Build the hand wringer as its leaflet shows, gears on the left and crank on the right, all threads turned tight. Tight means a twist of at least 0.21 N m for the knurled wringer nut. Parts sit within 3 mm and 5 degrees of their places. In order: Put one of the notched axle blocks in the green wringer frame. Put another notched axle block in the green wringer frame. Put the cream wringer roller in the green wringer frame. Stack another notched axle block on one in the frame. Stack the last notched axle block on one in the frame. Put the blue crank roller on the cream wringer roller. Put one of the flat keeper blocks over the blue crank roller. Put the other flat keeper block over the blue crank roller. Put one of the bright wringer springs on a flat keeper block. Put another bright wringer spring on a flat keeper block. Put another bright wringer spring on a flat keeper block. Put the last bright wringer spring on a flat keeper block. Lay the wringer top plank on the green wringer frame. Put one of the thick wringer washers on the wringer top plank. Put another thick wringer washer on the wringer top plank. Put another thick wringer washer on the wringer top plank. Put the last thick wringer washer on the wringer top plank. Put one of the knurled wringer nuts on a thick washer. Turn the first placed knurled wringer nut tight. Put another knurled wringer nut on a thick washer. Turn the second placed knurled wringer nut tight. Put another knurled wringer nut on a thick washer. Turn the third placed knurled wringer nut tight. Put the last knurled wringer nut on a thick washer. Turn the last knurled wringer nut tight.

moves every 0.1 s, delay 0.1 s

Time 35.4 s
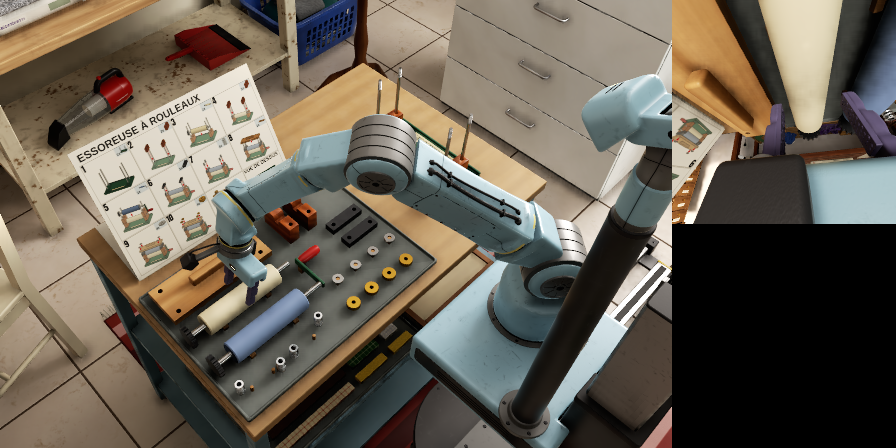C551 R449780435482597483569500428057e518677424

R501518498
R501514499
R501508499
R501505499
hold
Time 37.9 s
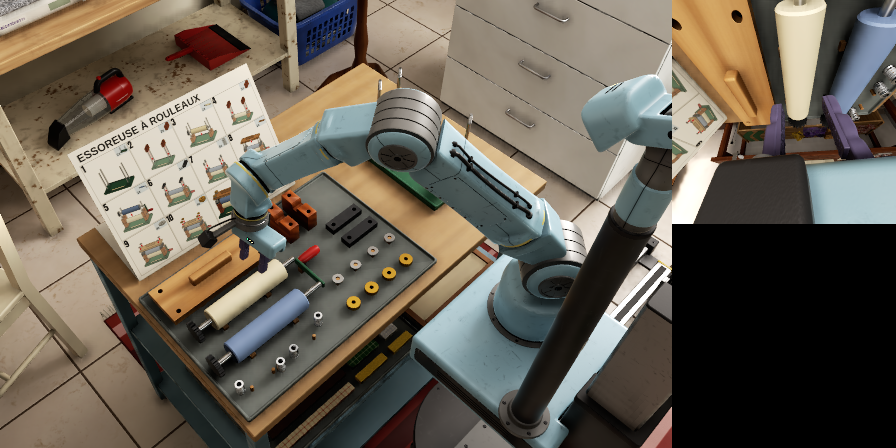C551 R459766444486598484579501439037e527666429

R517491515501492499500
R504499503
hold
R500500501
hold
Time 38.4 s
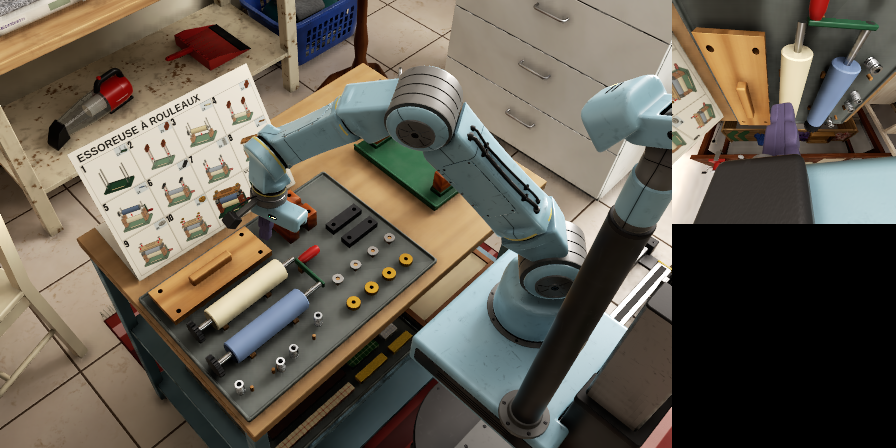C551 R467761451488598483586502450000e533662433

hold
R492504492499504500540
R482509484499509500540
R474514478499513501540
R472515476498515501540
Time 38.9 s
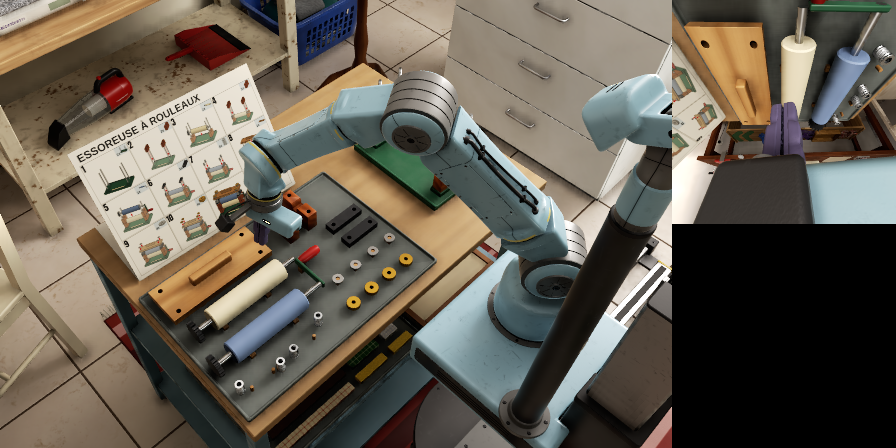C551 R463763448488598483583501444005e530664431

R477513478498513501539
R483509485498509501500
R490504492499505501500
R495503496
R498501497500501500500
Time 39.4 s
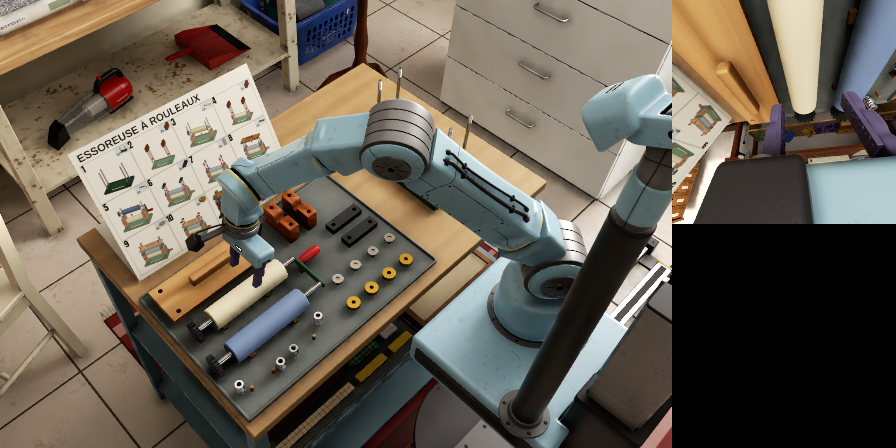C551 R452769439483597483570500429057e523670425

hold
hold
hold
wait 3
R500510500
R500520500
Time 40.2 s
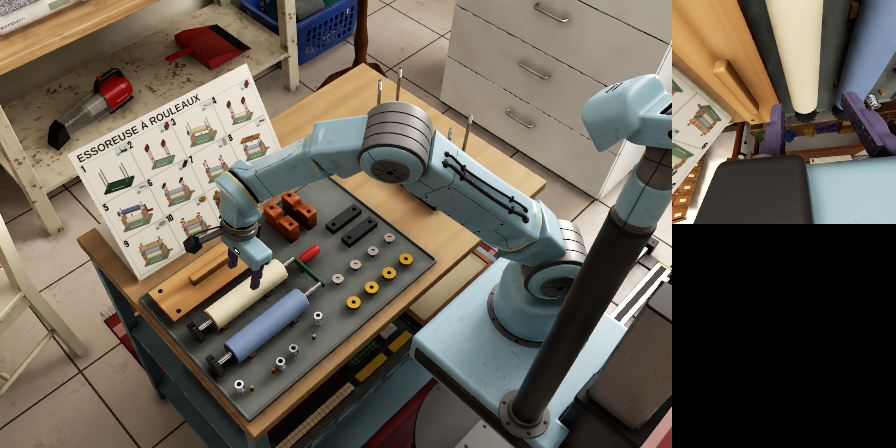C551 R452769438483597484569500428057e523671424

R500526501
R500526501
R501526500
R500522500
R501518499
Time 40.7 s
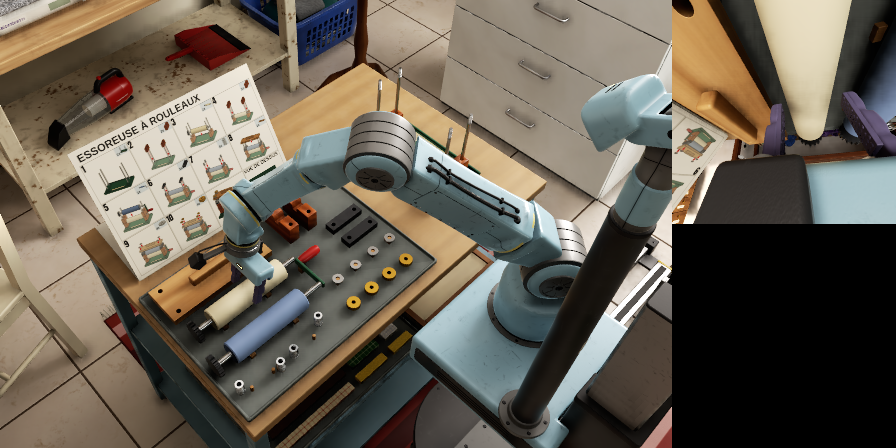C551 R452783438483597484569500428057e518677426

R501514499
R502509499
R501504499
hold
hold
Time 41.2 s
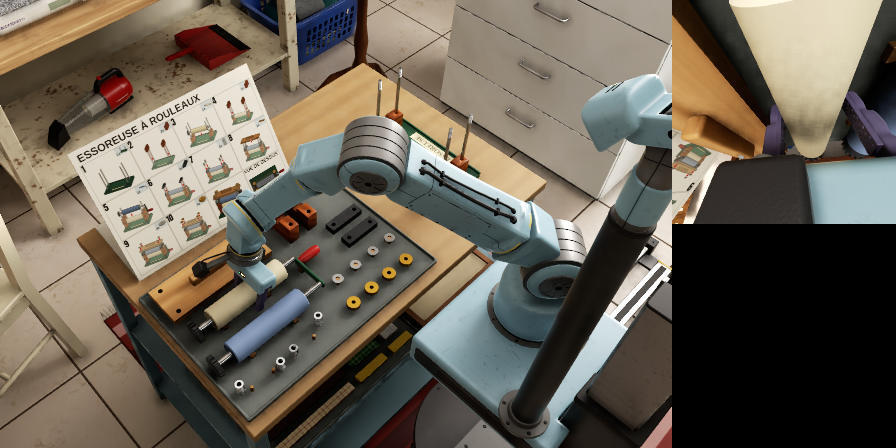C551 R452788438483597484569500428057e515680427

R500500500499500500460
R500500500499500500460
R500500500500500500460
R500500500501500500460
R500500500500500500490
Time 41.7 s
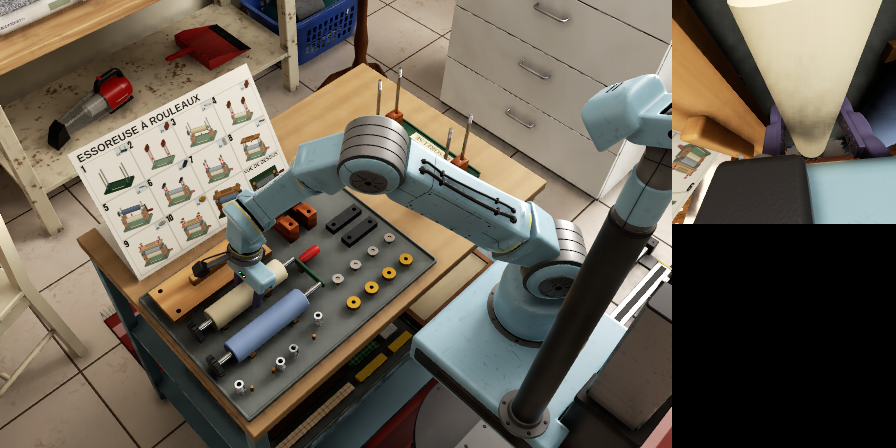C551 R452788438483597483569500428047e515680427

R500500500500500500490
R500500500500500500490
hold
hold
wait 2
R501491502
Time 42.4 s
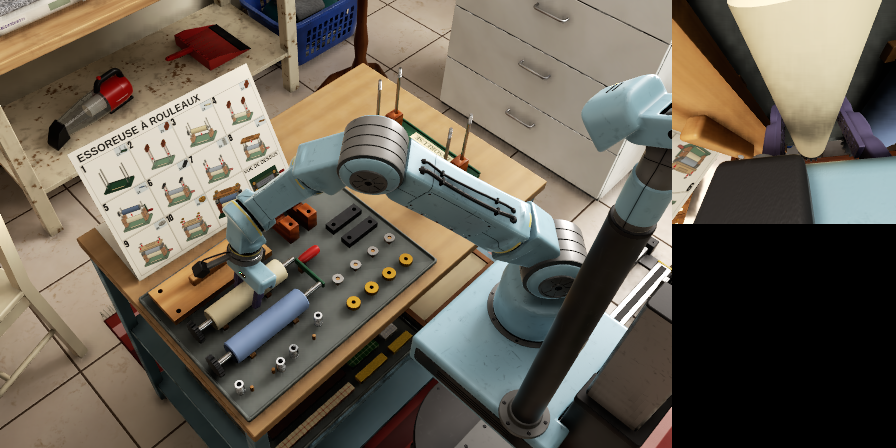C551 R452788438483597483569500428047e515680427

R504481505501498500500
R514472512501493500500
R524469522501489499500
R530470530501487499500
R534472532502485499500
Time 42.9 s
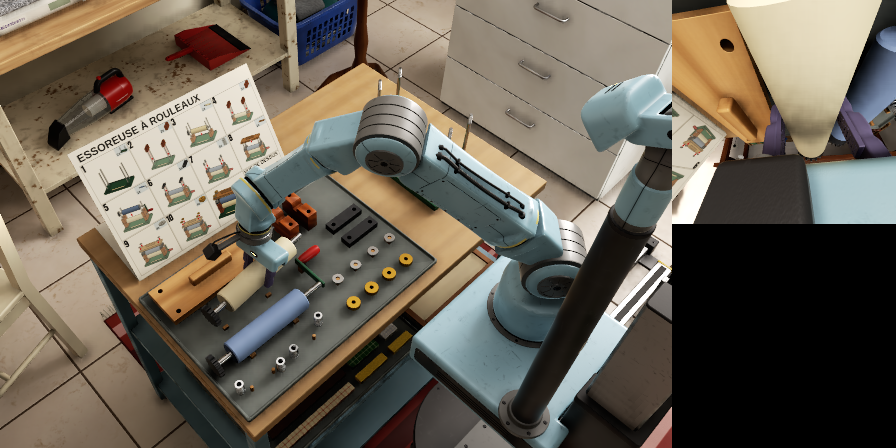C551 R460777445485597483578501437047e522672430

R535475533502483499500
R535476534501483499500
R536476535501484499500
R535476534501484499500
R535476533501484498500
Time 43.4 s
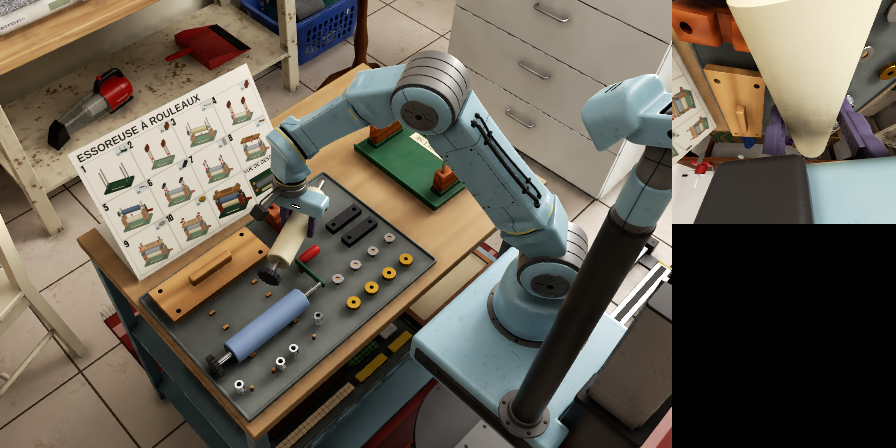C551 R479764463491598483593502464047e536661441

R536476535501483498500
R536476534500483499500
R535477534500484499500
R535477534500484499500
R536476534500483499500
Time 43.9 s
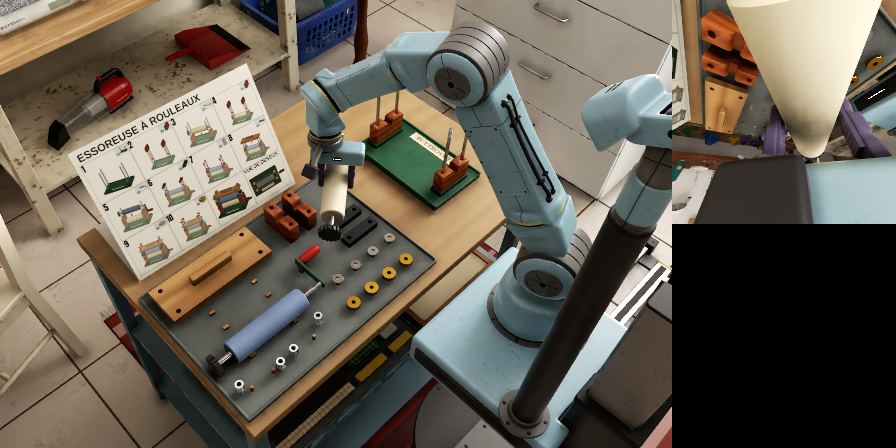C551 R498752481499598482600500495047e549654449

R536476534500483499500
R535477534500484498500
R535477534499484498500
R535476534499483499500
R535476534499483499500
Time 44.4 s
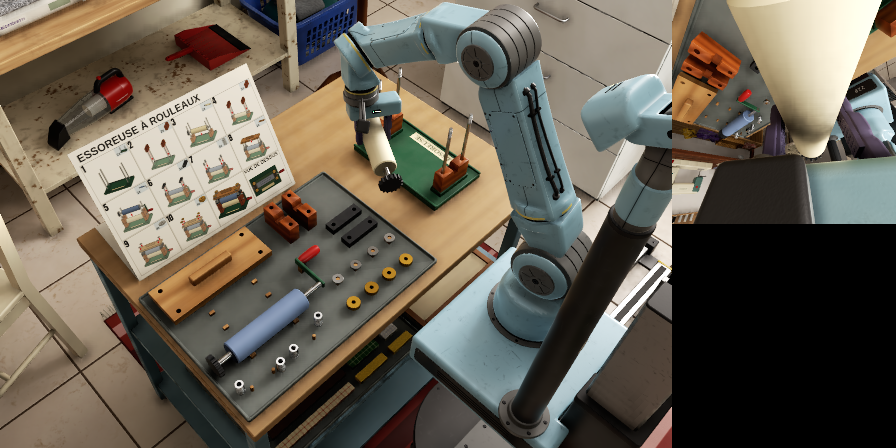C551 R517740499506598482597499526047e561650454

R536476534499484499500
R535477534498484499500
R534477533498484499500
R533479533498484499500
R531484530498485499500
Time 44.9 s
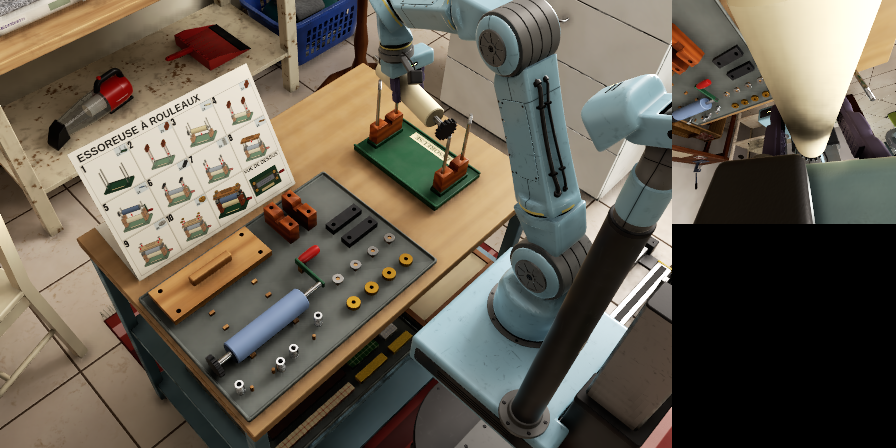C551 R536728517513598482584499555047e569650460

R524497522499489499500
R516511515500493499500
R508527508
R503541503500499499500
R500549501
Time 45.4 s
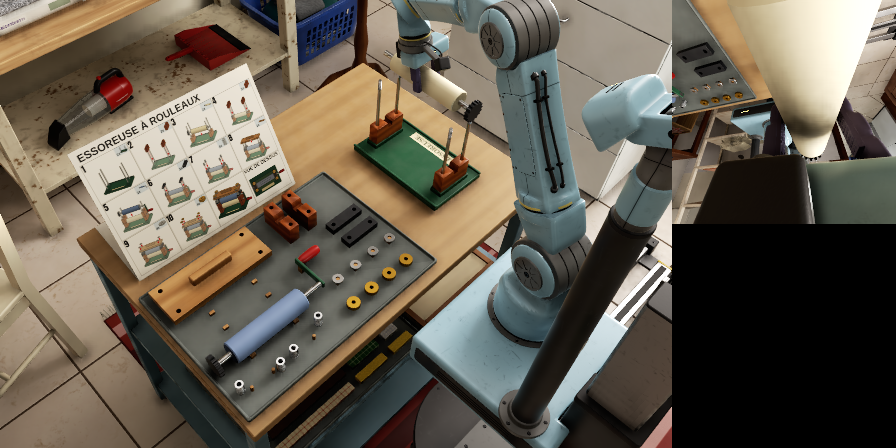C551 R546734527516597482574500567047e570652467

R500550500
R500548500
R500546499
R500536499
R500523499
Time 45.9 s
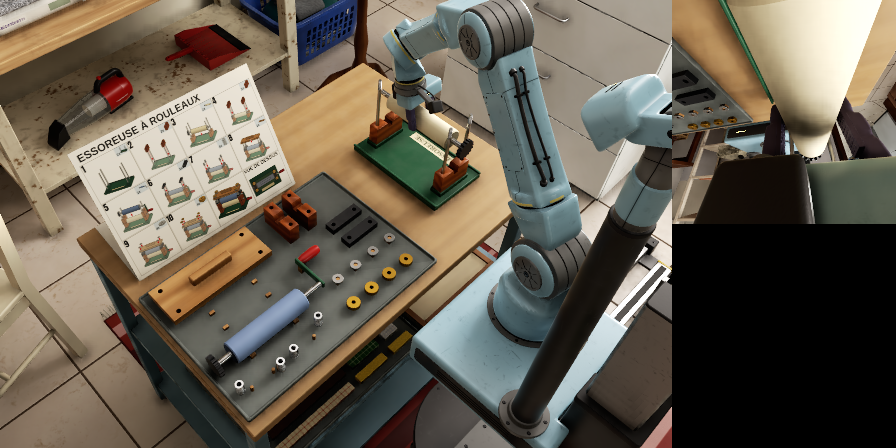C551 R546761527517597482574500568047e565660476

R500512500
R500505500
hold
R500499500
hold
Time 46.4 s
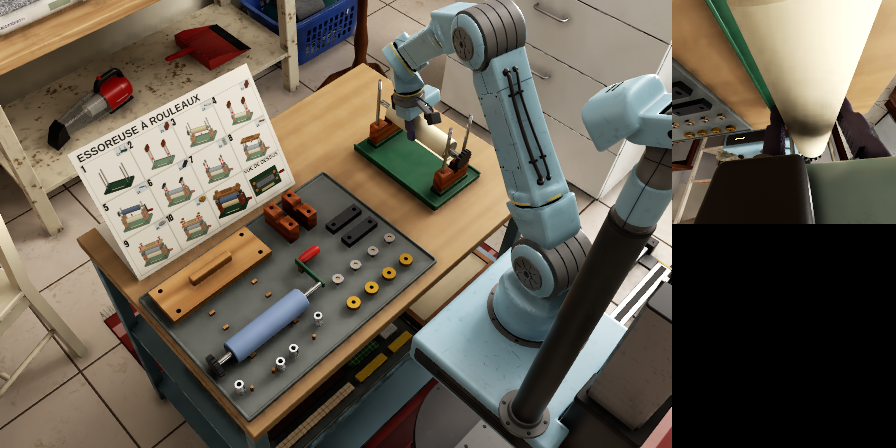C551 R546766527516597482574500567047e563663479

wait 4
R501507500
R501515500
R500518500
R500516500
R500515500
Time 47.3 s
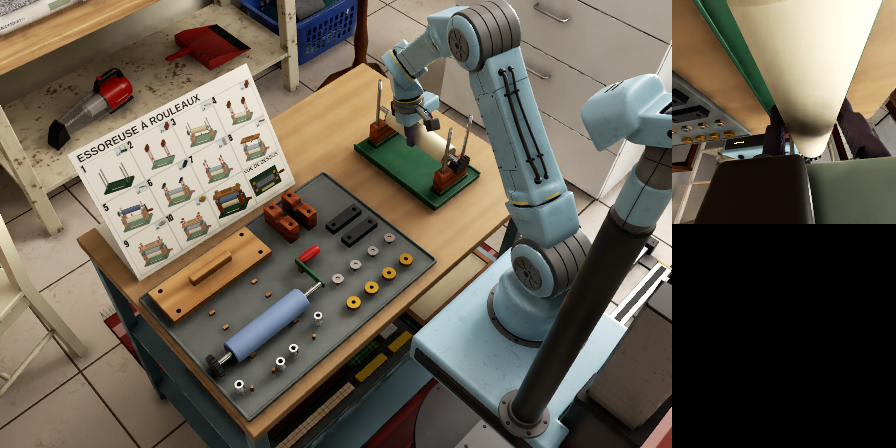C551 R546772526517597482574500567047e561665482

R500513500
R500508500
R500504500
hold
hold
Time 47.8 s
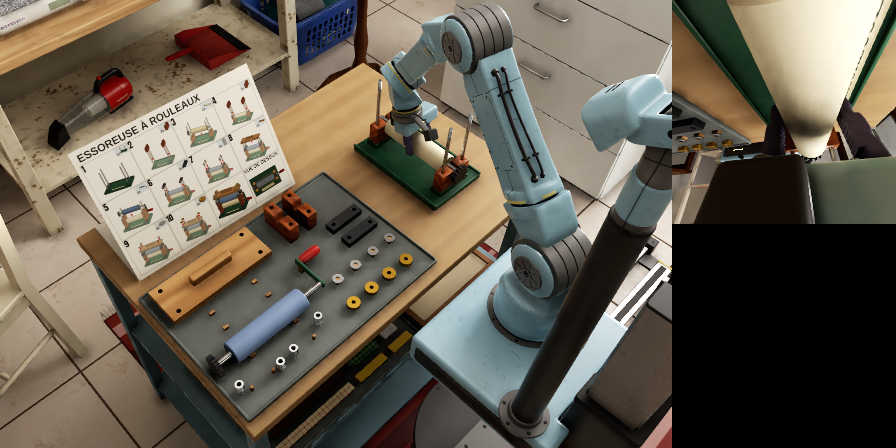C551 R546778526517597482574500567047e559669485

hold
R500502500500500500510
hold
hold
hold
R500499499
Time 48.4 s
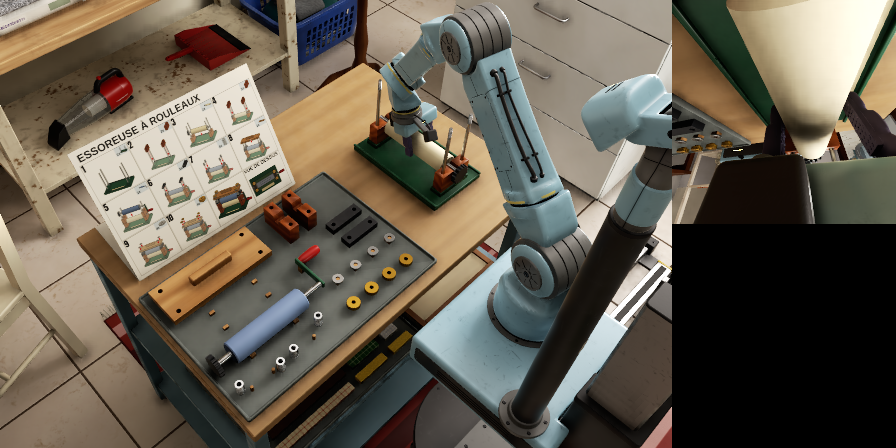C551 R546779526517597482574499567057e559669485

R499499498
R498492498
R499481499
R499472499
R496469498
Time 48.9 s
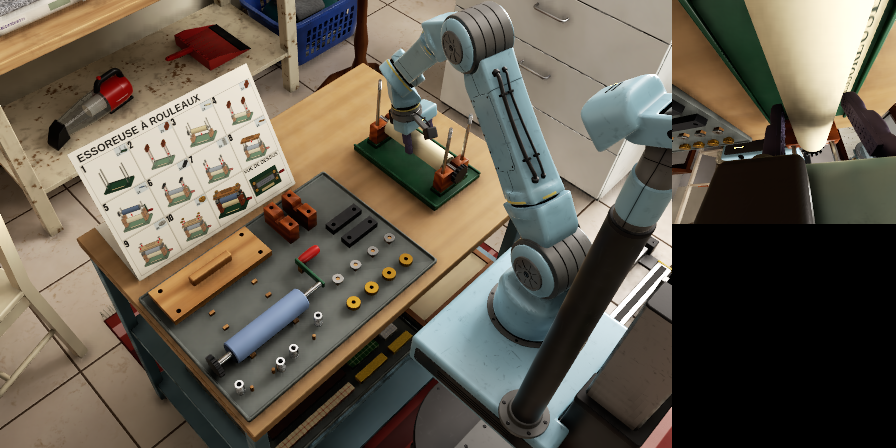C551 R546775526517597482574499567057e560667483

R488472495499500500500
R478479489498500499500
R467489484497499497500
R458497480496499496500
R455504478496499497500
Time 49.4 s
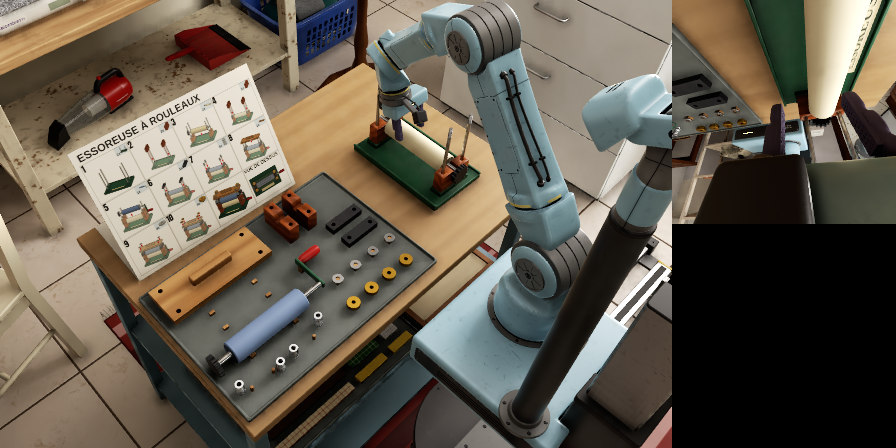C551 R536762521519596480574499568057e558662476

R455507477496500497500
R455509477496500496478
R455510478496499497500
R455509478496499497500
R454509477496500497500
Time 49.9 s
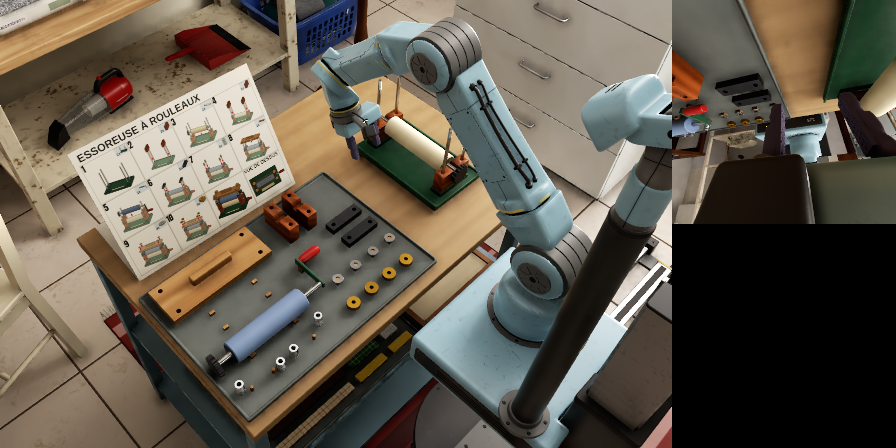C551 R512766509526593473573500568050e544670474

R454509477496499497500
R455509478496499497500
R455509478496500497500
R458509479497500497500
R464507482497499498500
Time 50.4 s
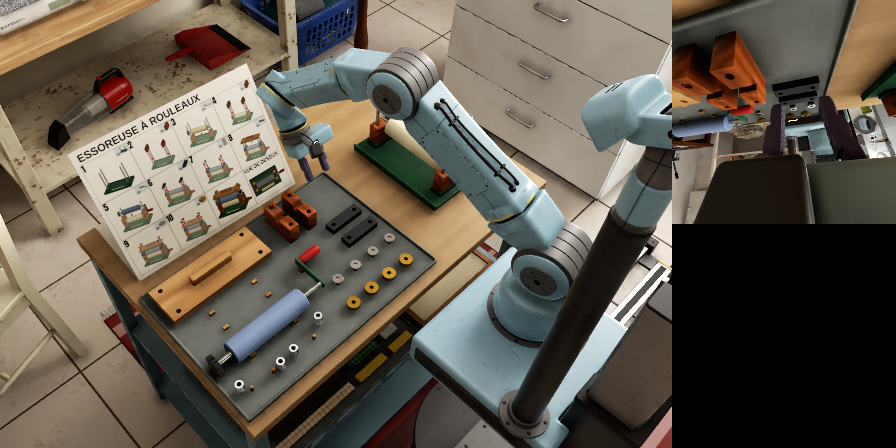C551 R487771497532589467572500569035e528684472

R473505487498499498500
R485503493498500499500
R492502495
R496501498
hold
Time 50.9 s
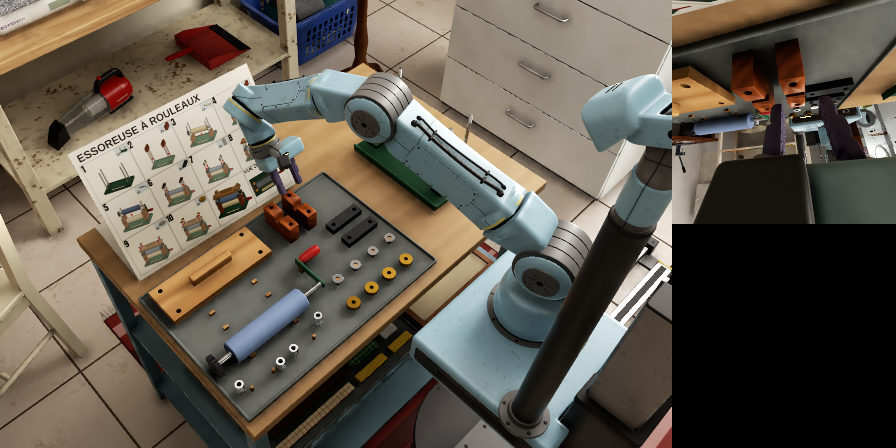C551 R474773491535587464572500570035e520695471

hold
hold
hold
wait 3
R500511500
R500522500500501500500
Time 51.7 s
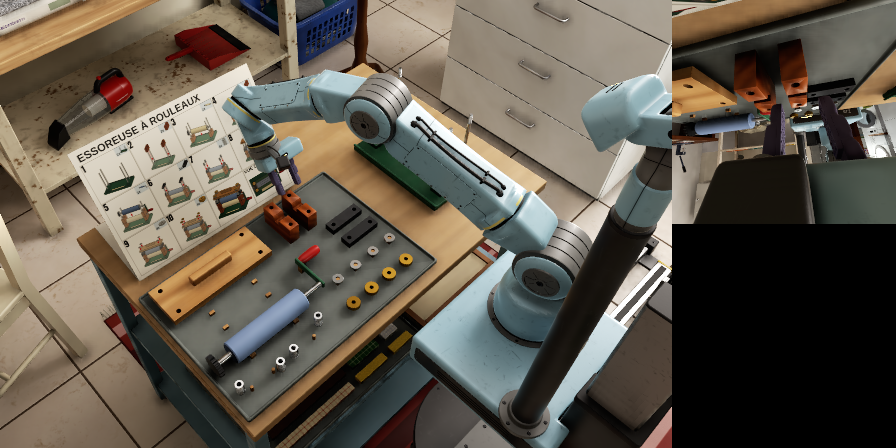C551 R474773491534587464572500570035e519695471

R500525500
R501521501
R501514501
R501507501
hold
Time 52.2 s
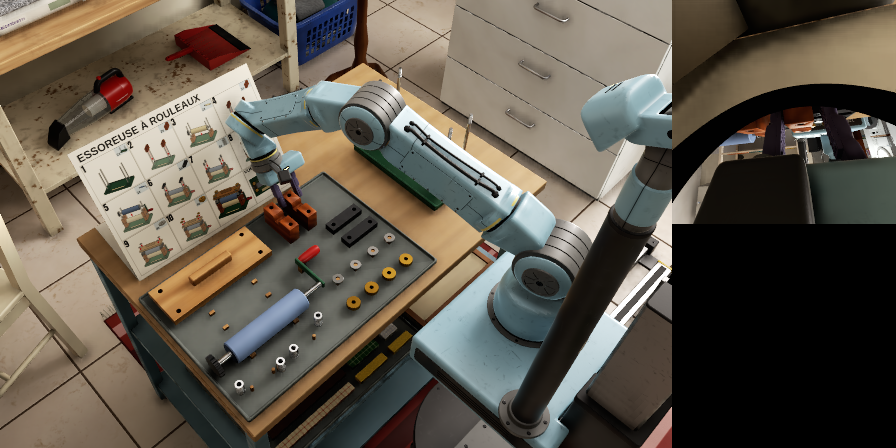C551 R474784491534587463572500569035e517701472

hold
R500500500500500500465
hold
hold
hold
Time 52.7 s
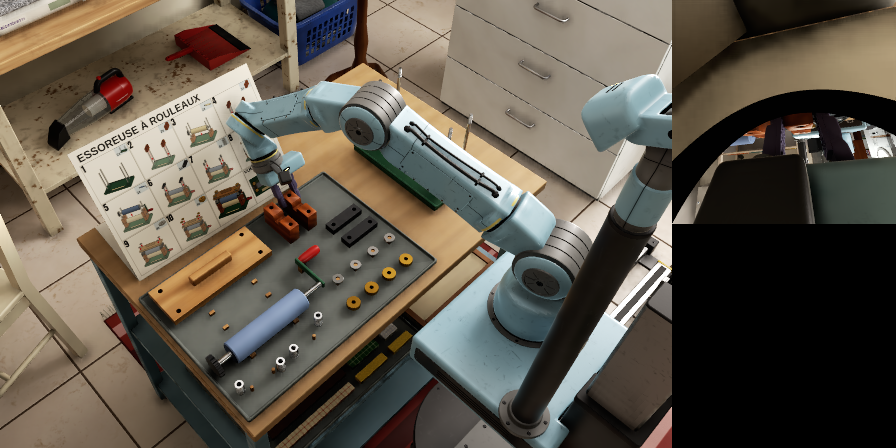C551 R474784491534587464572500569026e517701472

hold
hold
hold
hold
R500488500
R500474500
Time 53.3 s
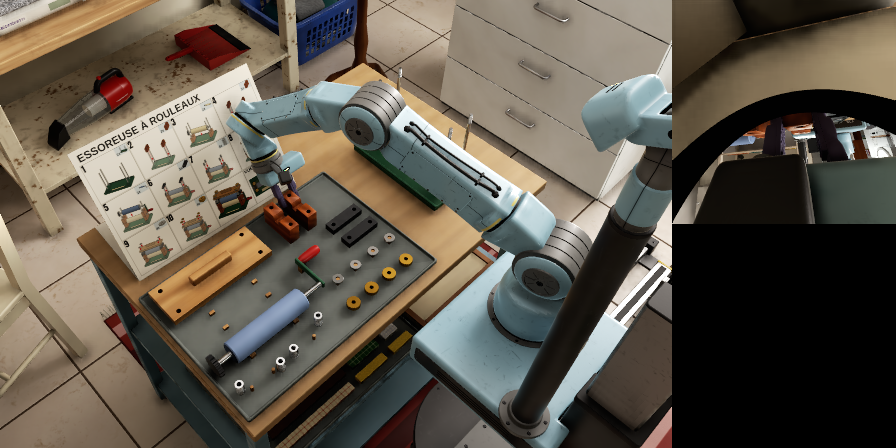C551 R474784491534587464572500569025e517701472

R500460501
R501453501500499500500
R504449504500497500500
R507449507501494502500
R513454514501489503500
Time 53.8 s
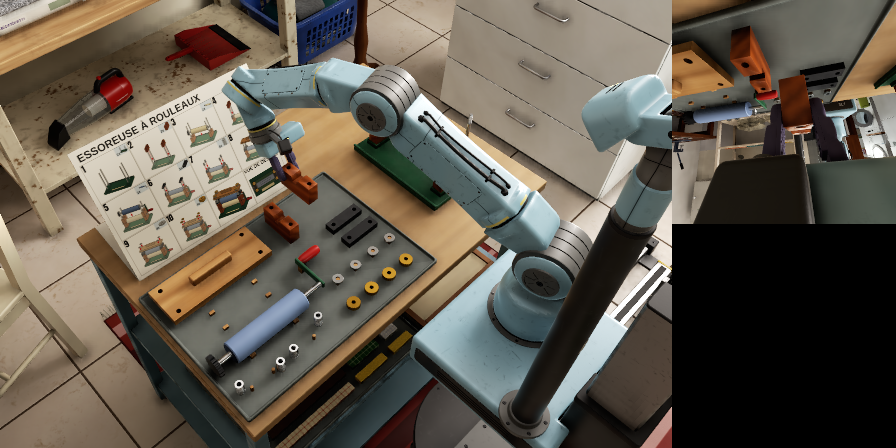C551 R475760493535587465570501571025e522690470

R519457520502483504500
R525464526502479505500
R529469530502475506500
R532474534503471505500
R532479535503470504500
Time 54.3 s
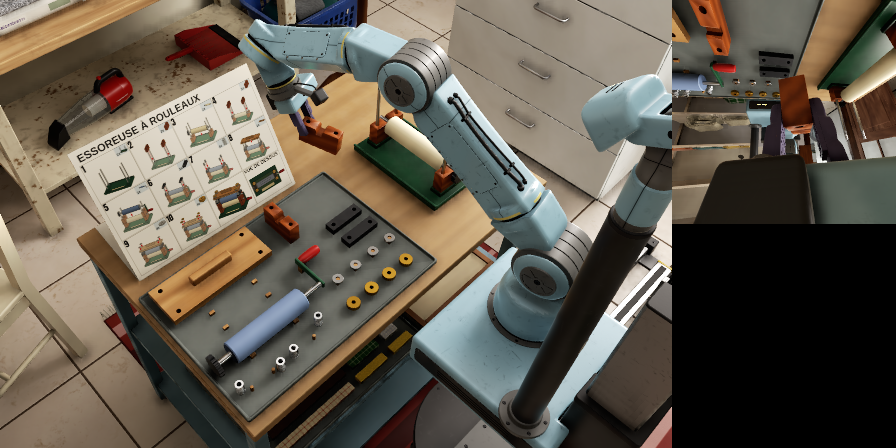C551 R488740506536592482538503592025e533676469

R533480536503470502500
R534481536503470500500
R533481535503469499500
R533481536503469498500
R534481537503470496500
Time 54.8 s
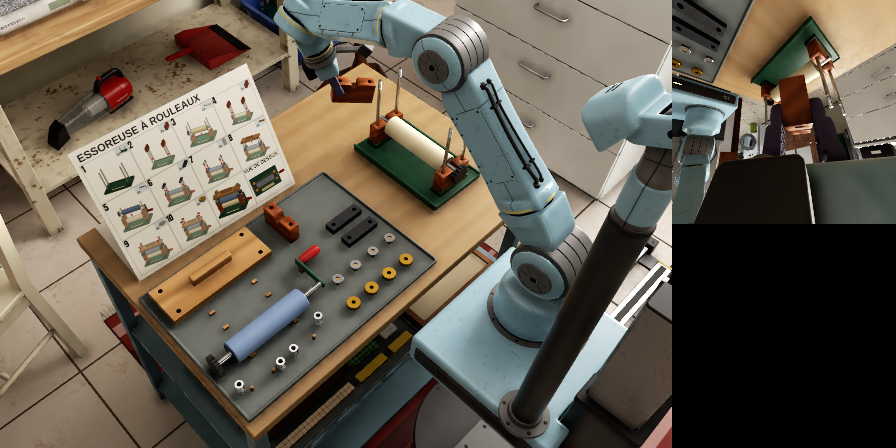C551 R506729525537592508481499598025e547665470

R533485535503471494500
R530492532503473493500
R526499527503477493500
R517508518502485495500
R509512510501492498500
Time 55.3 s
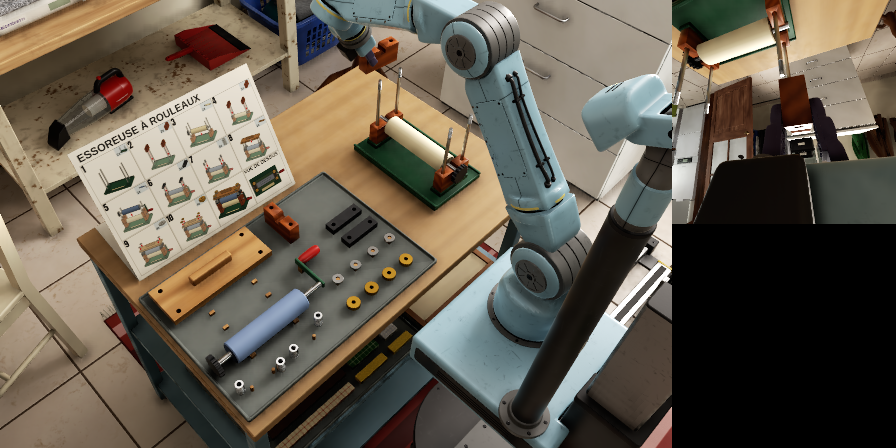C551 R522725542538587531436500577025e557659470

R503510504500497499500
R501506501
R500502500501500500500
hold
hold
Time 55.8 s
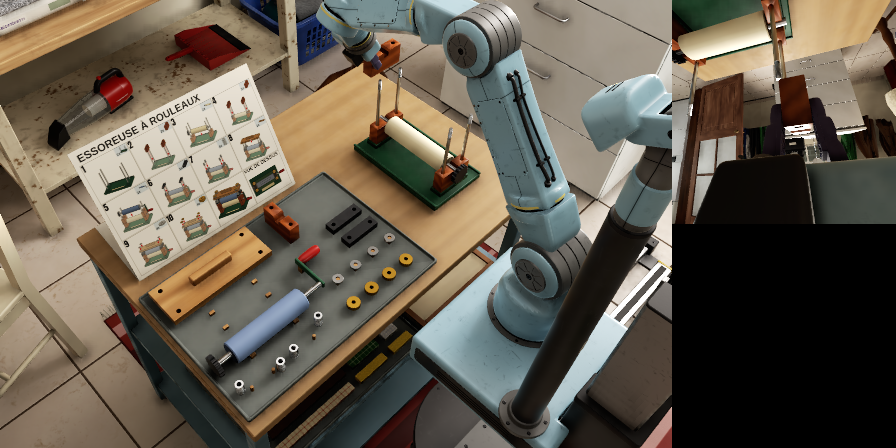C551 R524729544538586533433501574025e558659471

hold
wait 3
R505503499
R510506498
R513507497
R512507497
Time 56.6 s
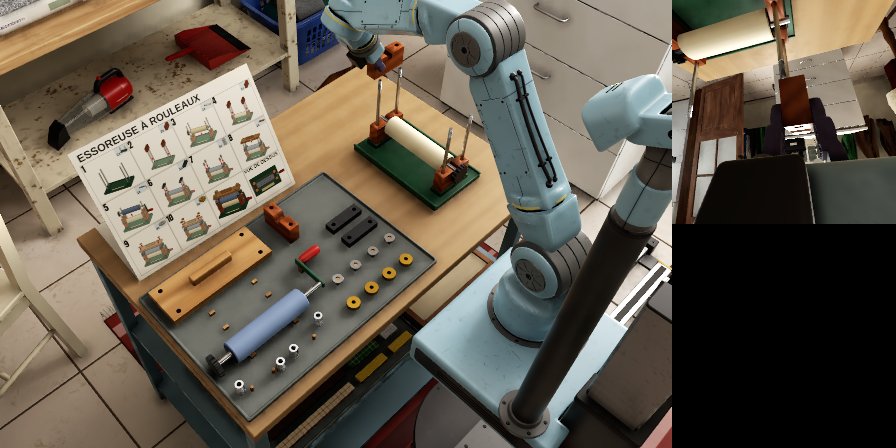C551 R526730544537586533433500574025e560658471

R508507499
R503506500
R500506500
R500507500
R500514500
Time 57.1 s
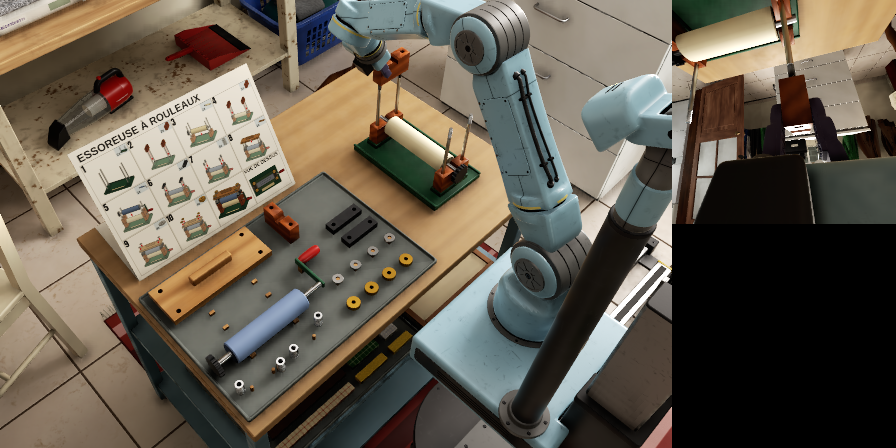C551 R529734543537586533433500574025e561658471

R500522500
R500529500
R500533500
R500535500
R500535500
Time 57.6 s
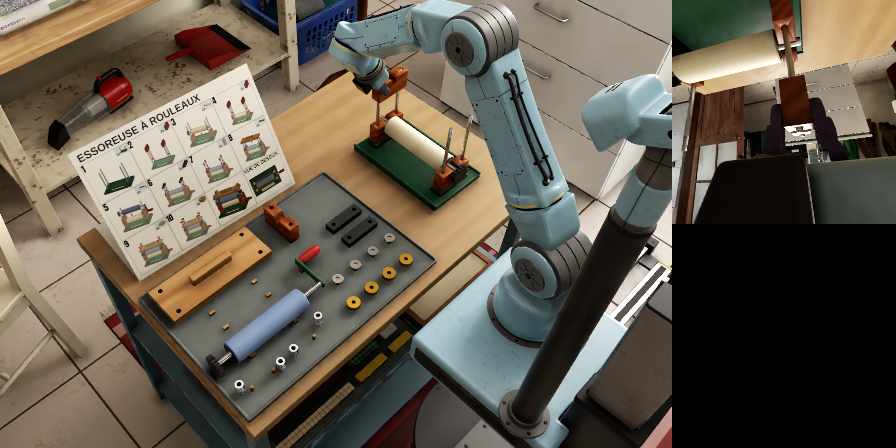C551 R529748543537587533433500574025e558661474

R500534500
R500532500
R500525499
R500518499
R500509500
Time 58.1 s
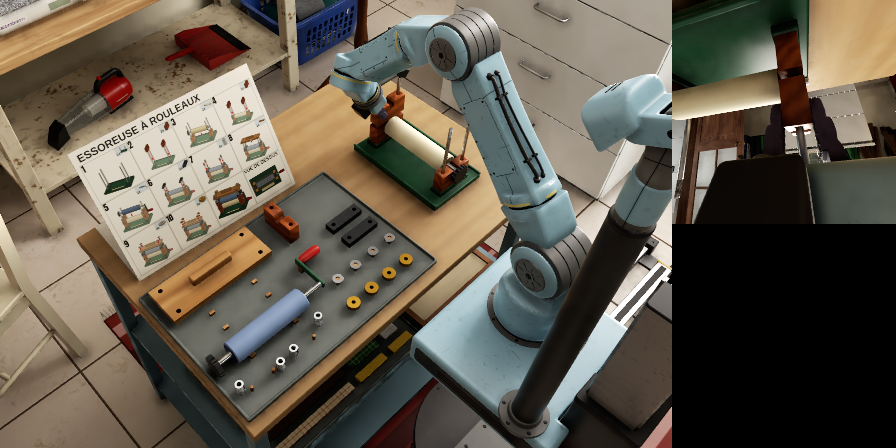C551 R529765543537586533433500574025e553668480

R500504500
R500502500
hold
hold
R501501500500500500510
hold
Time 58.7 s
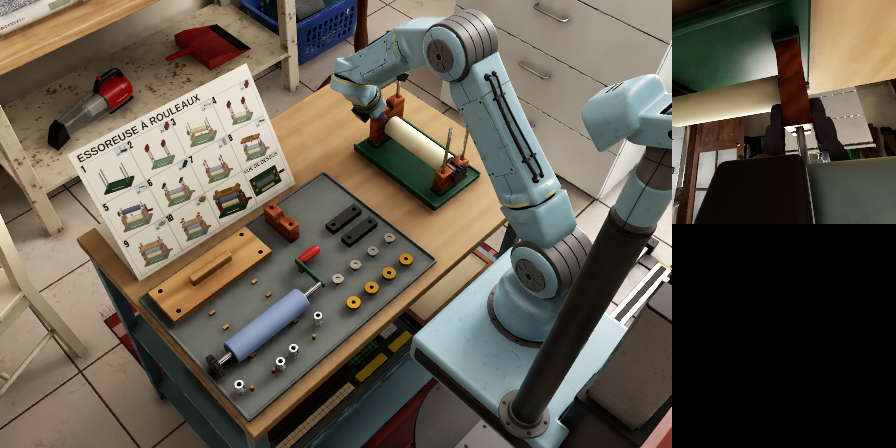C551 R529767543537587534433500574025e552669481

hold
hold
hold
R501499498
R497494494
R490487489
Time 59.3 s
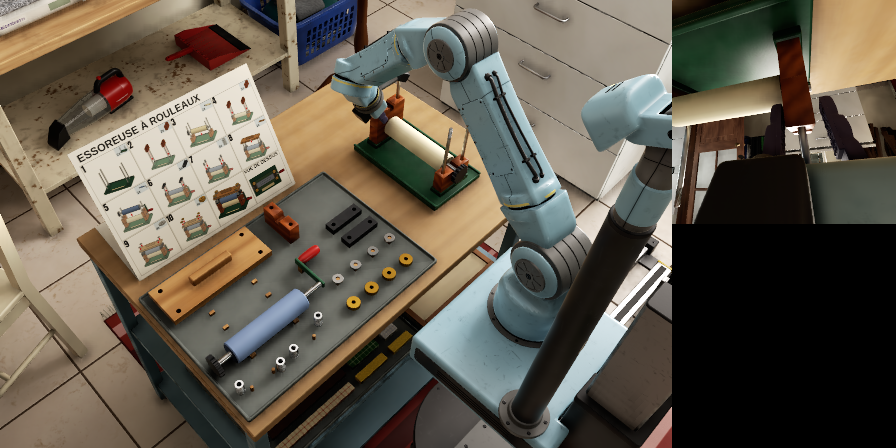C551 R530767542537587533433500574036e552669480

R482482483499501500500
R476482477499505502500
R470489472499512504500
R465500469498520506500
R463508466497526506500
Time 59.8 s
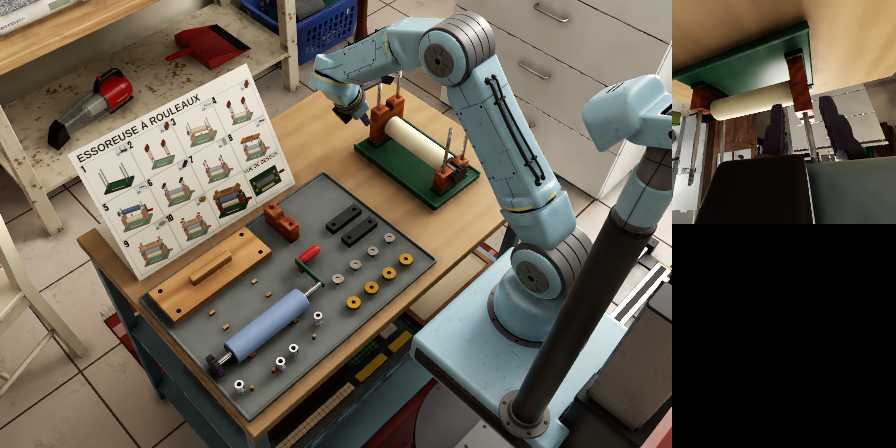C551 R517759531537589528443498582036e550666474

R462511464497529506500
R462511464497530505500
R461511463497531504500
R460511463497531502500
R461511464497530500500
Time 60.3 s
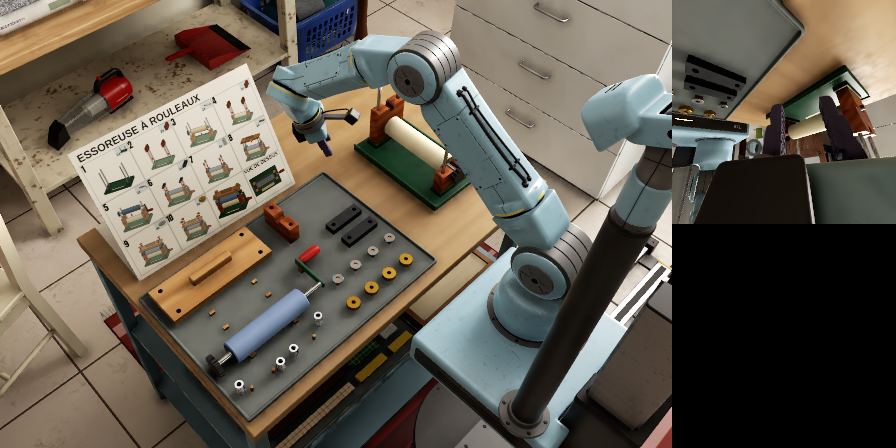C551 R496765511537593502496499600036e537674472

R462511465497530498500
R460510463497531496500
R460510463497530495500
R462510464497529494500
R468508470497525494500
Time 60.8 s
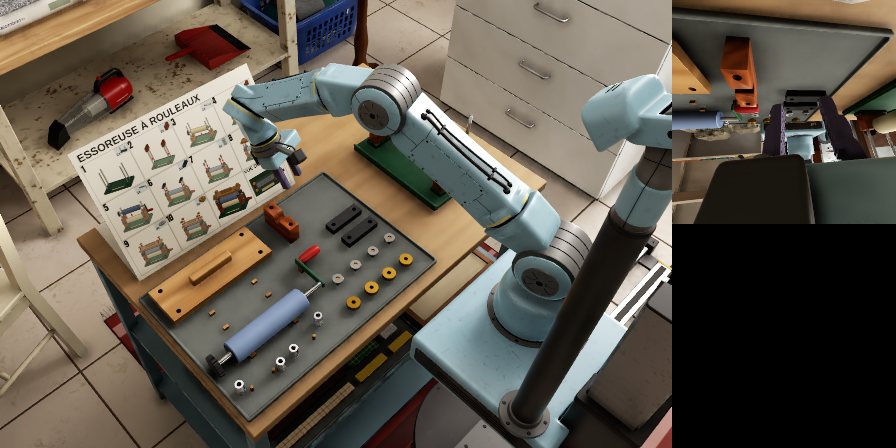C551 R474771491536590476551502586036e523689469

R475506477497518495500
R485504486498511497500
R492502493499506498500
R497501496499503499500
hold
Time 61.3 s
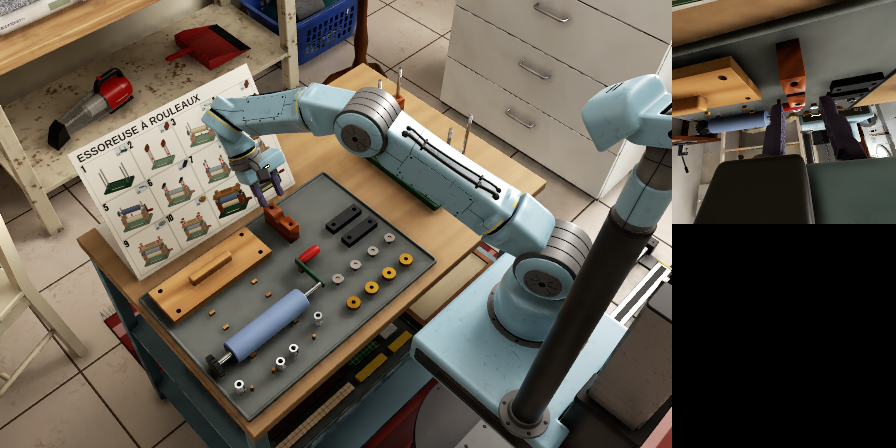C551 R464773482535587464572500570036e515699467

R500500500
hold
hold
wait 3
R500511500
R500522500
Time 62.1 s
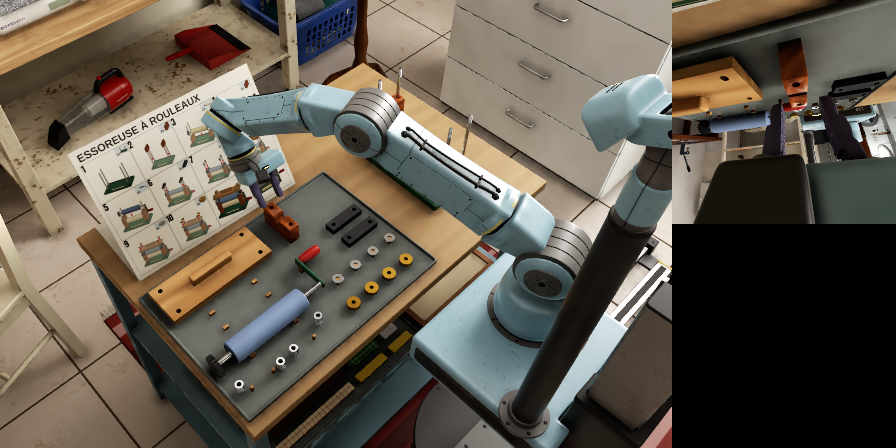C551 R464773482535586464572500570036e515700467

R500525501500501500500
R501520501
R501514501
R501508501
hold
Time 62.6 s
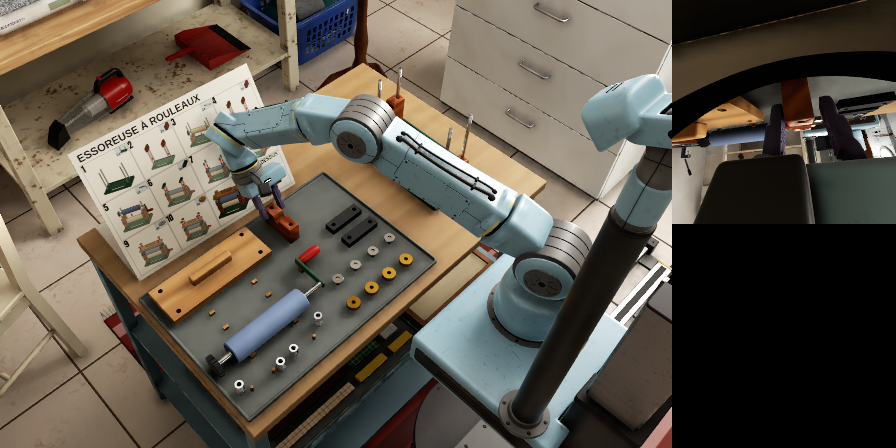C551 R464784482535586463572500569036e513705468

hold
R500500501500500500464
hold
R500500500
hold
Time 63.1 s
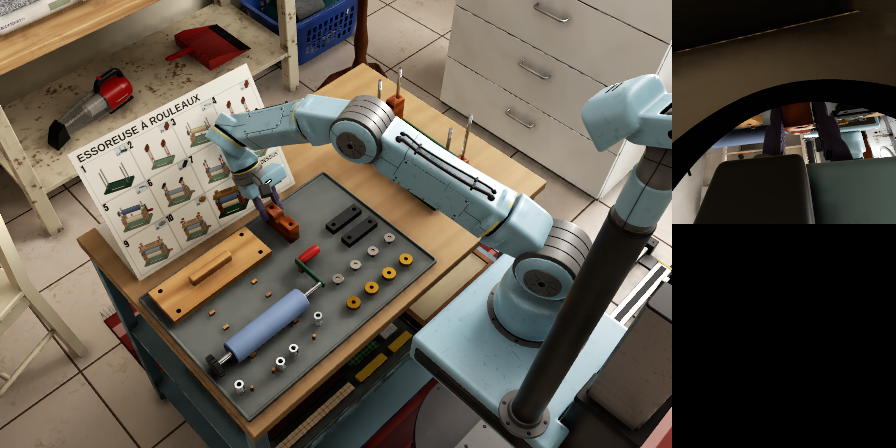C551 R465785482535586463572500569026e513705468

hold
hold
hold
hold
R501487500
R503473501501501500500
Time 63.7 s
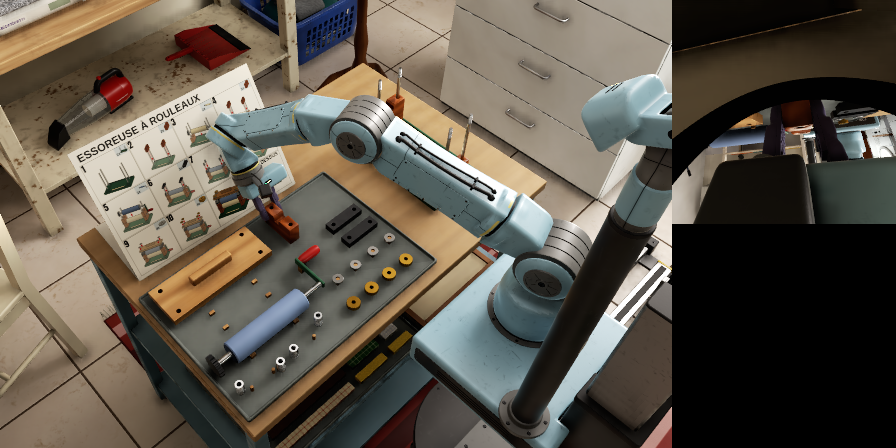C551 R465784482535586463572500569025e513705468

R508460503502503500500
R515454505502506500500
R524455508503509501500
R532461510504512501500e534453501
R539468512504516501500e538453500
